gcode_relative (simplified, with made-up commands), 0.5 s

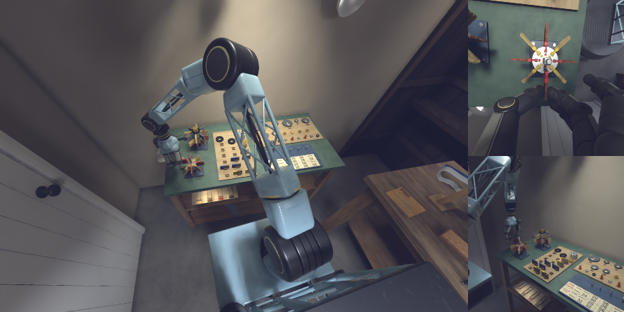R 648 336 142, -9 -12 -99, -99 10 8, 0, tips 0 -13 177, 30 79 178, 0 10 178, -30 19 178. Camera 13 184 903, 60 -16 -79, -26 -96 0

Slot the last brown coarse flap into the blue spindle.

G91 G1 X0.2 Y-0.1 Z-6.4 A-0.1 B-0.2 C0.0 S0.0
